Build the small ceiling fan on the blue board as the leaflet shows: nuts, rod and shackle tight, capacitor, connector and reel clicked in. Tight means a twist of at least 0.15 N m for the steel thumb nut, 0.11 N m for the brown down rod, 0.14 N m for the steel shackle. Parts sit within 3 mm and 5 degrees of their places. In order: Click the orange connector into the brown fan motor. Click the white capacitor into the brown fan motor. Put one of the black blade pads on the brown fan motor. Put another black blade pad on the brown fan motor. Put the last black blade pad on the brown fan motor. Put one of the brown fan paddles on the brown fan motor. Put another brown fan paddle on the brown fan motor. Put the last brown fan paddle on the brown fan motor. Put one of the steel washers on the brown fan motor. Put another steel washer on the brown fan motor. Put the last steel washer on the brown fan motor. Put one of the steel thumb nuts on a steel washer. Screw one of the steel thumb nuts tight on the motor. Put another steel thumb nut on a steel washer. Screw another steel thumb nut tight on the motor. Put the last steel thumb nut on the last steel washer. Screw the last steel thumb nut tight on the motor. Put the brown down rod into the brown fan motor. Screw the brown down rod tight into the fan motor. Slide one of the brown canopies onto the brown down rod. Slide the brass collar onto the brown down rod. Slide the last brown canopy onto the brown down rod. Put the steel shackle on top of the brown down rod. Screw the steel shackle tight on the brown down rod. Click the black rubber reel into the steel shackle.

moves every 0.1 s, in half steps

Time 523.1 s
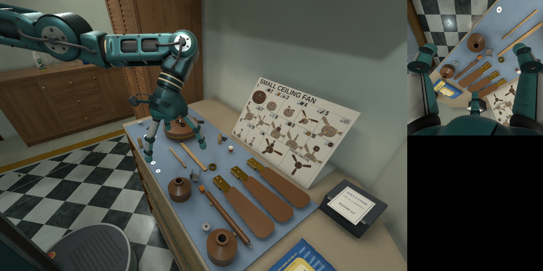C536 R480583357500600500564500576148t500416653i573542653m427542653e426517370

Ri499499500m501499500
Ri495497501m505497501
Ri484491505m516491505
Ri484491504m516491504
Ri484491504m516491504
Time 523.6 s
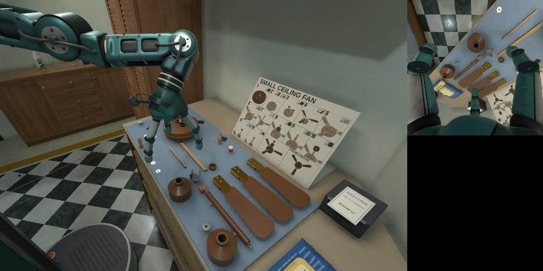C536 R480583357500600500564500576137t500416653i563537655m437537655e426517370

Ri484491502m516491502
Ri484491501m516491501
Ri484491500m516491500
Ri484491499m516491499
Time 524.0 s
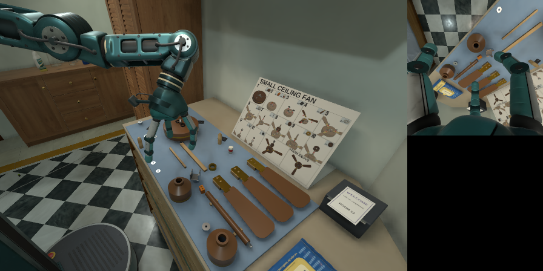C536 R480583357500600500564500576103t500416653i542524658m458524658e426517370

Rt500499500i486492498m514492498
Rt500498500i489494498m511494498
Rt500497499i492496497m508496497
Rt500497499i494497497m506497497
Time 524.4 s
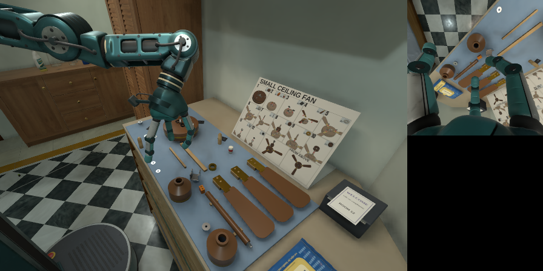C536 R480583357500600500564500576082t500414652i527515656m473515656e426517370

Rt500497499i496497497m504497497
R500494500i497498498m503498498e500494500
R500480500e500480500
R500466500e500466500
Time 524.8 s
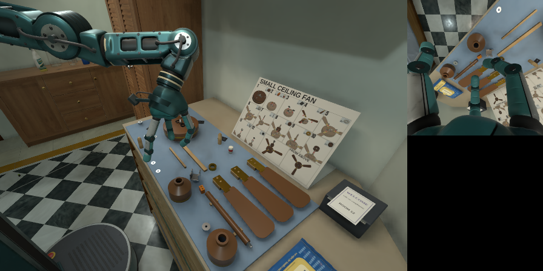C536 R480582357500600500564500576078t500411651i523513653m477513653e426516370

R498462500e500462500
R498468500e500468500
R498482500e502482500
hold
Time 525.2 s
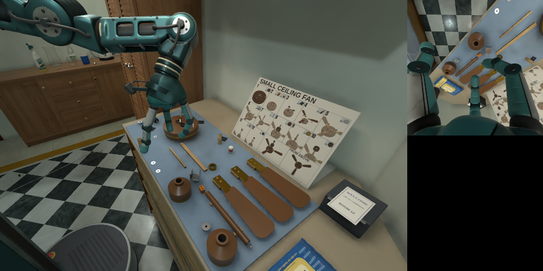C536 R480575357500600500564500576077t500411651i522513653m478513653e426509370

hold
hold
B500500496
B500500486
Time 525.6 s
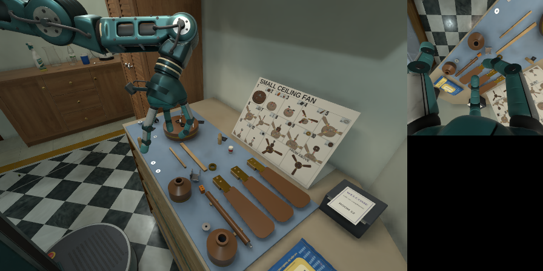C536 R480575356500600500565500576077t500411651i522513653m478513653e426509370

B500500473
R501500496 B500500461
B500500451
R499500496 B500500442
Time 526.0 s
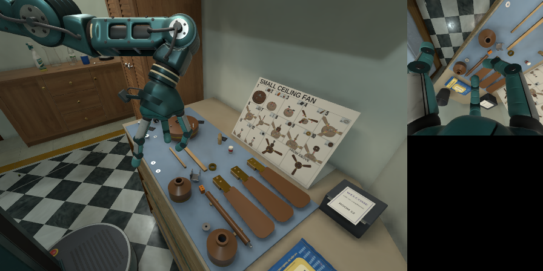C536 R480575340500600500572500569077t500411651i522513653m478513653e427508359

B500500434
R498500498 B500500428
B500500424
B500500422
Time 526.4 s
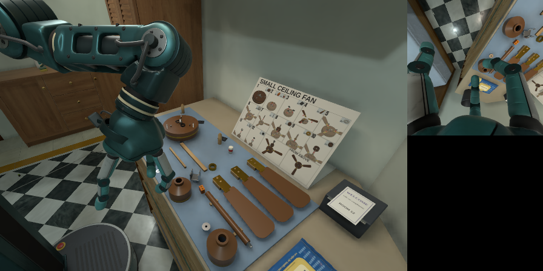C536 R473575309500600500585500553077t500411651i522513653m478513653e426509339

B500500421
B500500422
B500500424
B500500429
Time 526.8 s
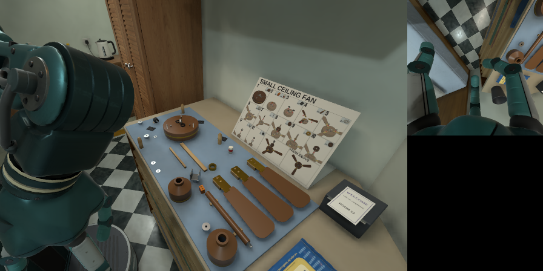C536 R459575278500600500595500532077t500411651i522513653m478513653e420509317

B500500437
B500500445
B500500454
R502500502 B500500465
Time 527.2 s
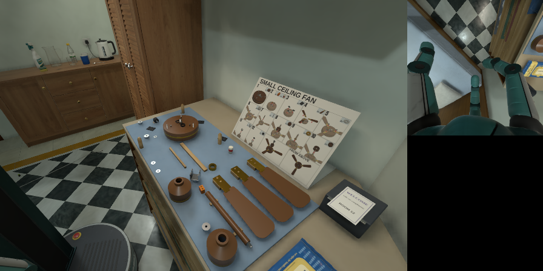C536 R444575257500600500599500515077t500411651i522513653m478513653e412509303

R503500504 B500500477
B500500489
R503500504 B503500493
B510500486
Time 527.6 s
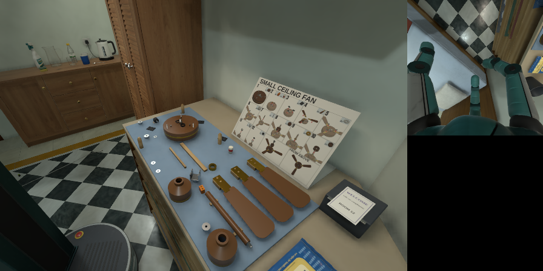C536 R440575252500600500599500510077t500411651i522513653m478513653e410509299

B519500471
R504502497 B528499457
B536498444
R503504495 B542498436
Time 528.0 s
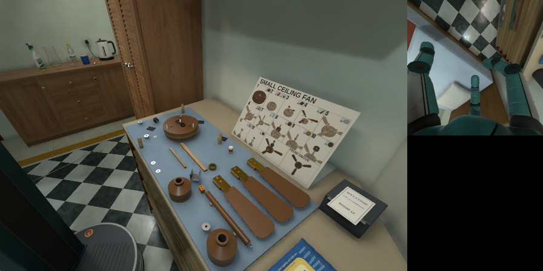C536 R438574240500600500600500499077t500411651i522513653m478513653e414508290

B546497430
B548497426
B550496424
B549497426
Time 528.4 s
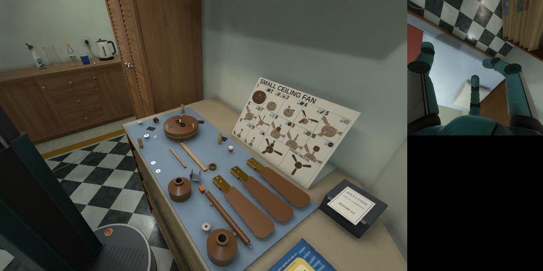C536 R431575220500600500597500477077t500411651i522513653m478513653e419508274

B545497431
R500500500 B540497439
B535498447
B527499461
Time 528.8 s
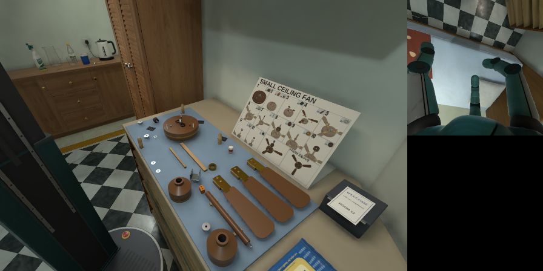C536 R422575203500600500591500459077t500411651i522513653m478513653e420509259

R498496502 B518499473
B509499486
R501498504
R499498504
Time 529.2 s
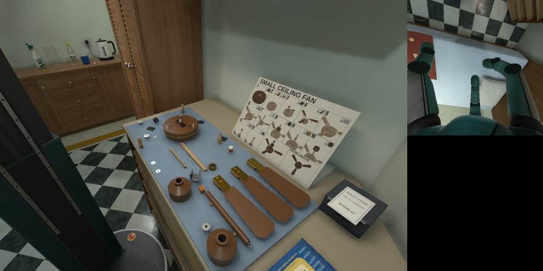C536 R420575199500600500589500455077t500411651i522513653m478513653e420509255

hold
hold
hold
B500500500
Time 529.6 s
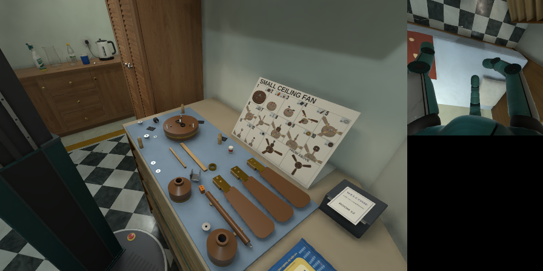C536 R419575199500600500589500455077t500411651i522513653m478513653e420509255

hold
hold
hold
hold
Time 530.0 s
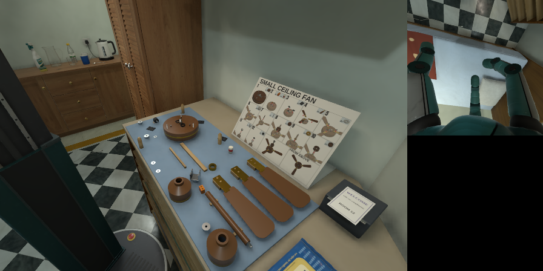C536 R419575199500600500589500455077t500411651i522513653m478513653e420509255

hold
hold
hold
hold
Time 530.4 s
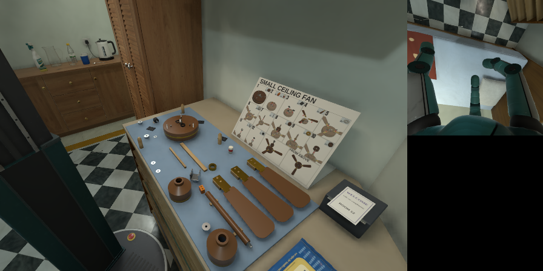C536 R420575199500600500589500455077t500411651i522513653m478513653e420509255

R506504499498498498500
R516512498495496497500
R536526499493492491500
R555540502492492487500
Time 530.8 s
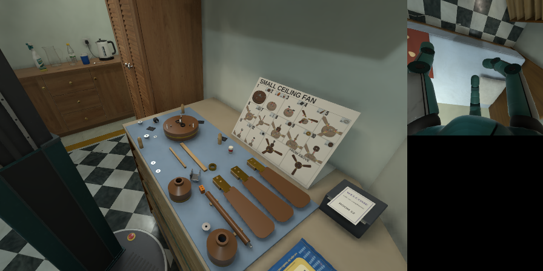C536 R422577199502600498590497456077t500411651i522513653m478513653e421514257

R575558516492494485500
R587568528492496483500
R591574544492502483500
R588576554494508483500
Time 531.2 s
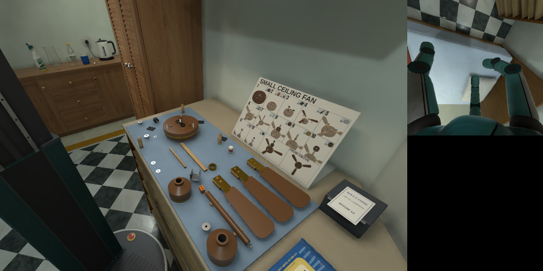C536 R441591204515599491590483460077t500411651i522513653m478513653e426527264

R584578563496516484500
R578576568496520486500
R575572572496524486500
R572568579496528486500
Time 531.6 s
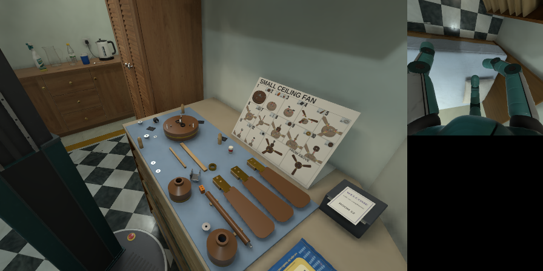C536 R459608218523596485581473449077t500411651i522513653m478513653e430542276

R569558585496530486500
R566552592496532488500
R562542598496532488500
R561532602498530486500
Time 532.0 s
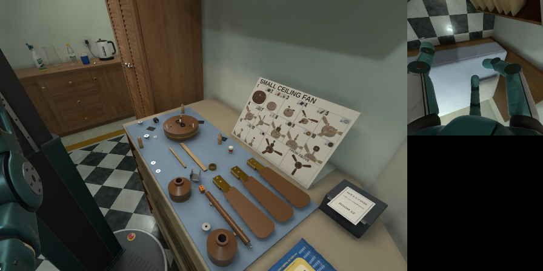C536 R473619237526593476565464433077t500411651i522513653m478513653e431555293

R558520607500530486500
R556512609504528487500
R554504613507526489500
R551496614508522489500
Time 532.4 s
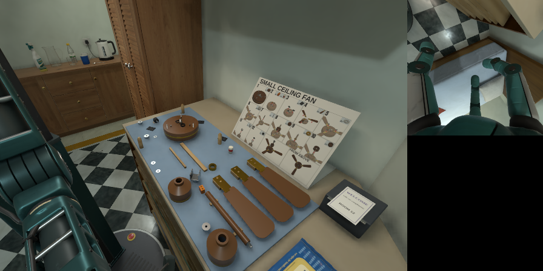C536 R484622257529592472548461422077t500411651i522513653m478513653e429563308

R547490617511520490500
R543488619515516492500
R541488619518512495500
R537488620520508497500
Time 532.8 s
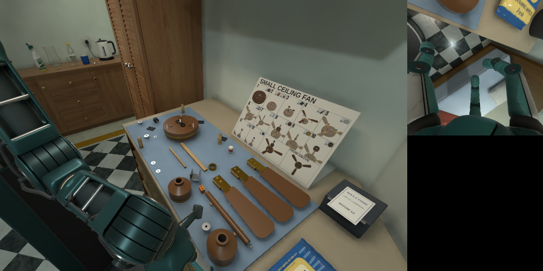C536 R495619286530592476533467412077t500411651i522513653m478513653e428567319

R532490623521504503500
R528494623521502507500
R524500624522496511500
R518506625522492515500
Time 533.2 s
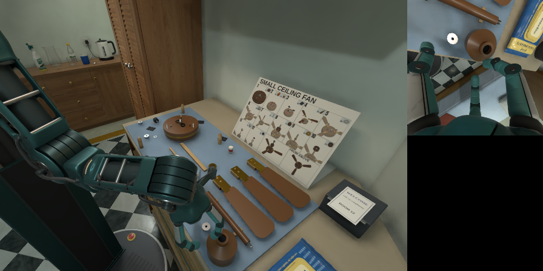C536 R501618313525596490533481408077t500411651i522513653m478513653e430567325

R509512624523486519500
R503518621521482523500
R496522618518480528500
R492524612516480528500
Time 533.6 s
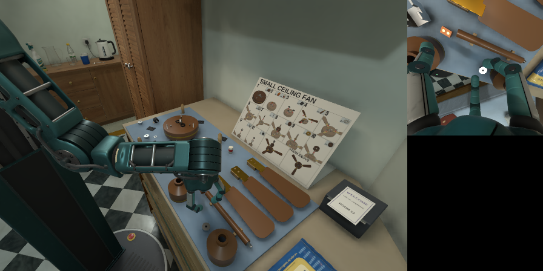C536 R501622340509599506545501411077t500411651i522513653m478513653e439564330

R488524599514482526500
R487520583511484523500
R492514558508488513500
R495510535505494507500
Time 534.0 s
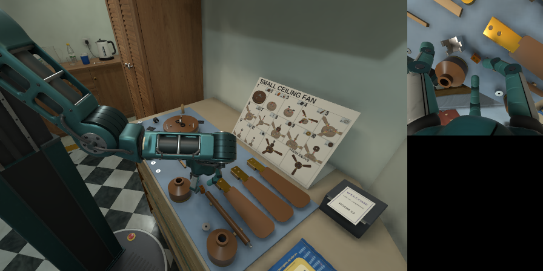C536 R498626358492599513554516417077t500411651i522513653m478513653e448559336

R496504515
R501500504
hold
hold
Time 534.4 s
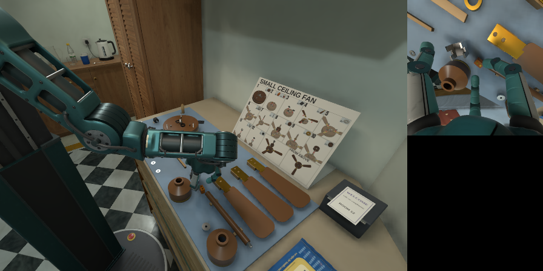C536 R498627360490598514554517418077t500411651i522513653m478513653e449558336

hold
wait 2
R498512500500494500500
R498524500500490500500
R498534500500492500500
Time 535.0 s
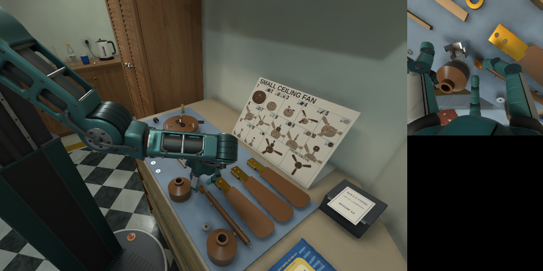C536 R498629360490598514557518420077t500411651i522513653m478513653e451557337

R500536500500494500500
R500528500
R500516500
hold
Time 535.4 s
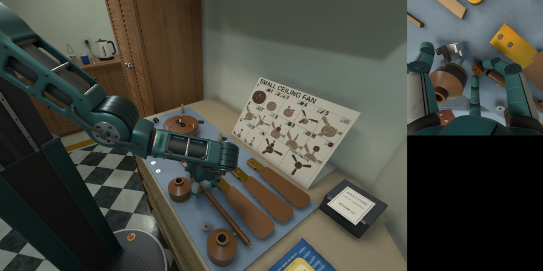C536 R498635360489598514559518421077t500411651i522513653m478513653e454554337

hold
hold
hold
Ri494496501m506496501
hold
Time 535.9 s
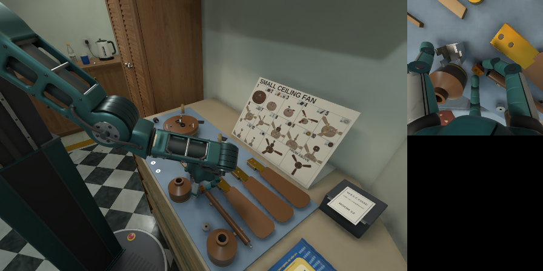C536 R498635360489598514559517421077t500411651i522513653m478513653e454554337

Ri493496500m507496500
R500500500i491495498m509495498
Ri490494497m510494497
Ri490494497m510494497
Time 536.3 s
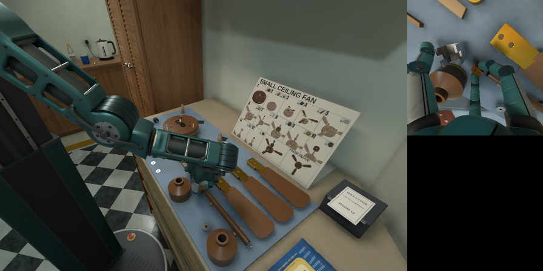C536 R498636360489598514559518421064t500411651i513508653m486508653e454554337

Ri490494496m510494496
Ri489494496m511494496
hold
hold
hold
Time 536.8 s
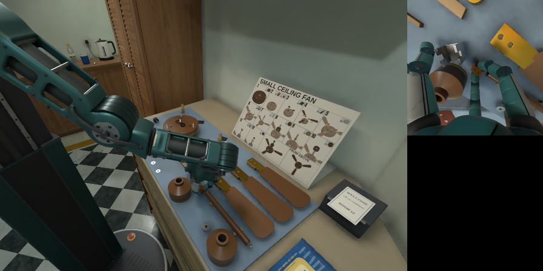C536 R498635360489598514559517421063t500411651i513507654m487508655e454554337

R500496500
R500488500
R500474500
R500464500
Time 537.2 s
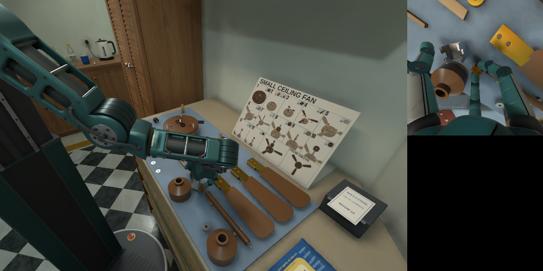C536 R498632360489598514559517421063t500411651i513507655m487508655e453555337

R500466500
R498474500
R498484500
R500494500
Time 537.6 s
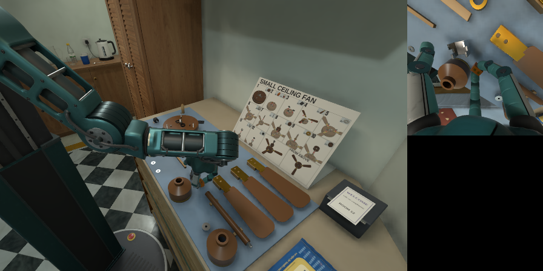C536 R497627360489598514559517421063t500411651i513507655m487508655e450557337

hold
hold
hold
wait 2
R501492504500502498500
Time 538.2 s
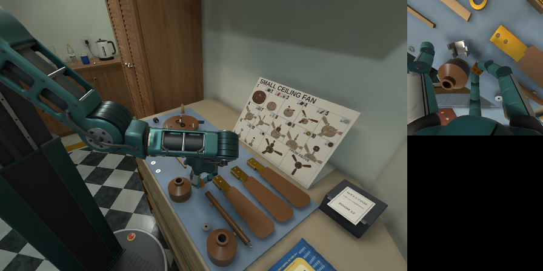C536 R498627360489598514559517421063t500411651i513507655m487508655e450557337

R499484510498506498500
R491476523498508498500
R479472537498508498500
R459478552498506500500
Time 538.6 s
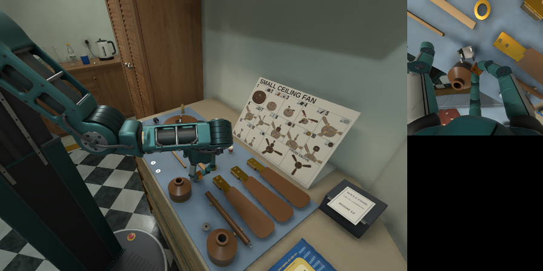C536 R495621366492599512555515418063t500411651i513507655m487508655e445560339

R441490565500504502500
R425514567502506502500
R418534562503508504500
R428550547503510504500
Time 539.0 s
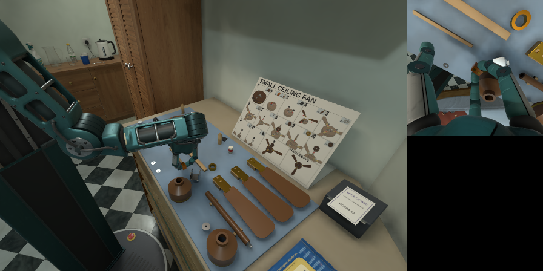C536 R479626380490599513550516415063t500411651i513507655m487508655e431567342

R444554534504510499500
R465546521504508497500
R482534513
R493522505502502500500
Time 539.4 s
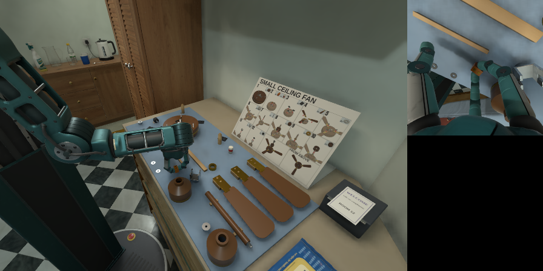C536 R472634384492598515547517413063t500411651i513507655m487508655e423570342

R498512502
hold
hold
Ri507504500m493504500
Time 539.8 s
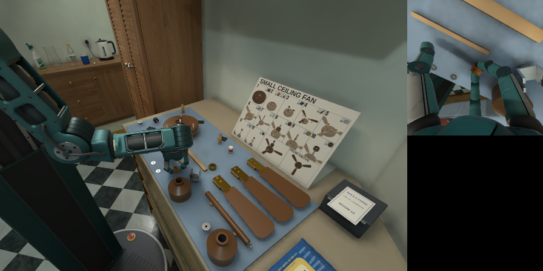C536 R472635384492598516546518413063t500411651i513507655m487508655e423570342

hold
Ri507504499m493504499
Ri507504499m493504499
Ri504502499m497502499
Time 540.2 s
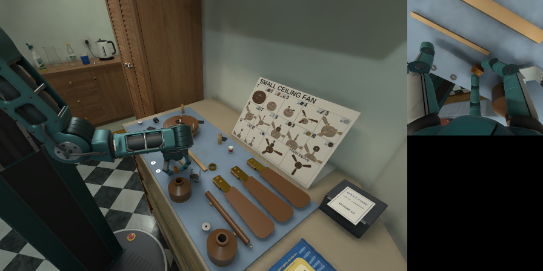C536 R472635384492598516546518413074t500411651i520511654m480512654e423570342

hold
hold
Rm500500499
hold
Ri500500499
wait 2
R500494498
R500484498
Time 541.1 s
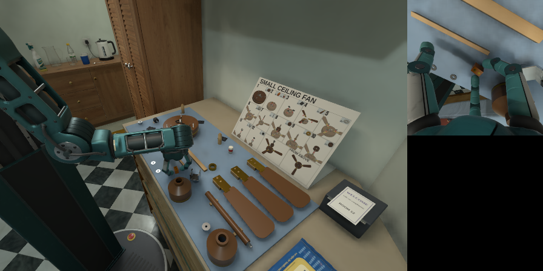C536 R472635384492598516546518413077t500411651i522513652m478513652e423570342

R500472500
R500464500498500500500
R498466500
R498476500
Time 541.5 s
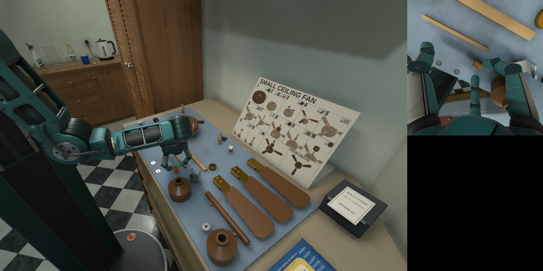C536 R472628384492599515546517413077t500411651i522513652m478513652e422570342

R500488500
hold
hold
hold
Rt500506501i503502500m497502500
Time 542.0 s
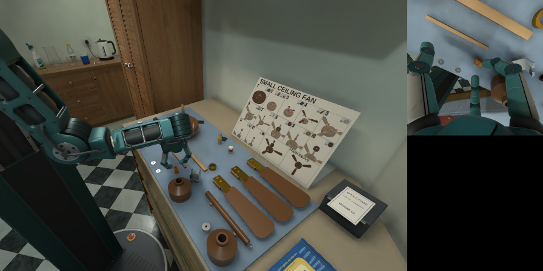C536 R472627384492599515546517413077t500411651i522513652m478513652e422570342

Rt500510503
Rt500511503
Rt500512502
Rt500510501
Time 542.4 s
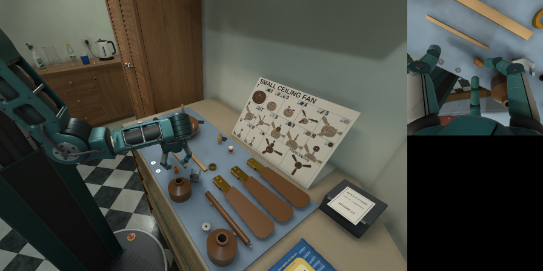C536 R472627384492599515546517413072t500424655i525514652m475514652e422570342

Rt500510500
Rt500510500
Rt500511499
Rt500511499
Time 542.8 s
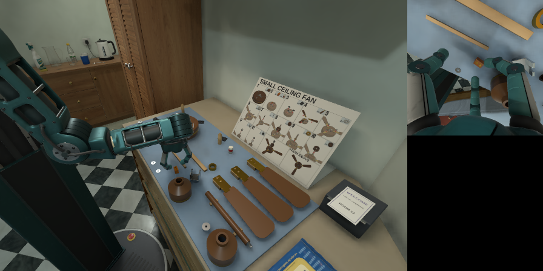C536 R472627384492599515546517413063t500437655i525514652m475514652e422570342

Rt500510498
hold
hold
R500486500
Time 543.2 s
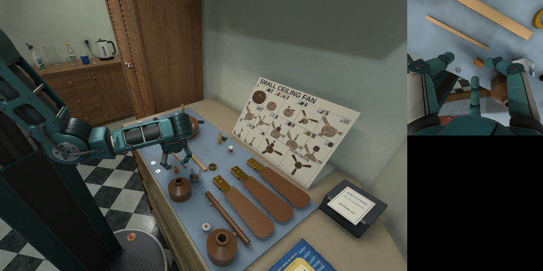C536 R472627384492599515546517413057t500447653i525514652m475514652e422570342

R500468500
R500450502
R500440500
R500446500
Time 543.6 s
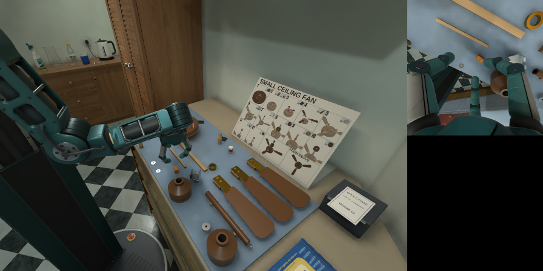C536 R472617384492599515546517413057t500448653i525514652m475514652e422570342

R500460500
R500478500
hold
hold
